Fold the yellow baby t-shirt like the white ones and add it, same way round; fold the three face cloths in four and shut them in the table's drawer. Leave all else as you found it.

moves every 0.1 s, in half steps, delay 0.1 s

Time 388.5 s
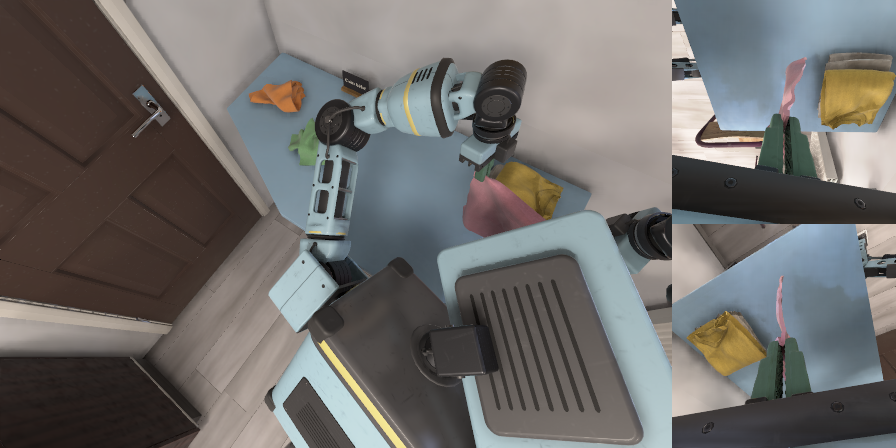C567 R601660297486598515425500434005e628640223 L562660341514598485575500566004e488641365

B485482562
B487485552
B490489537
B495495520
hold
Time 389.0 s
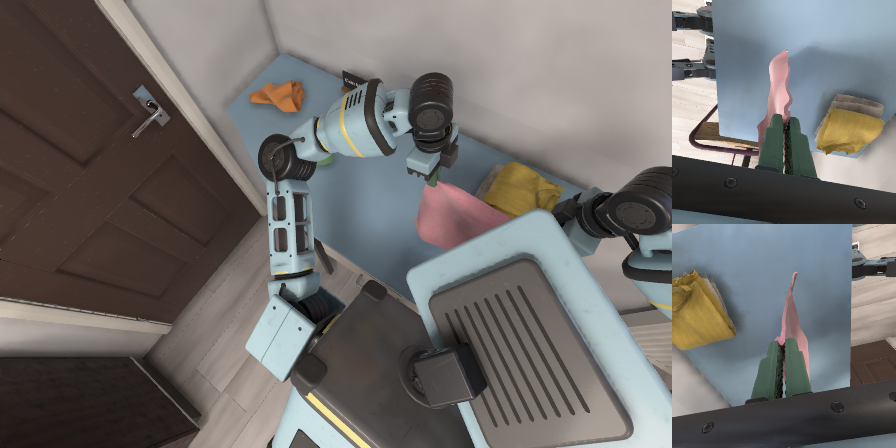C567 R585660304483598512440500420005e627640237 L538660339517598488560500580004e460641347

hold
hold
hold
L500498498
hold
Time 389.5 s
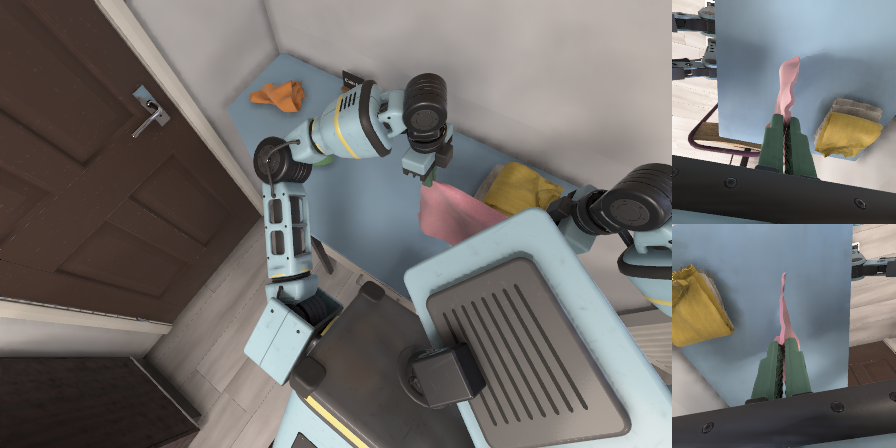C567 R584660305483598512441500419005e627640238 L537660340517598488559500581004e459641346

hold
hold
hold
hold
hold
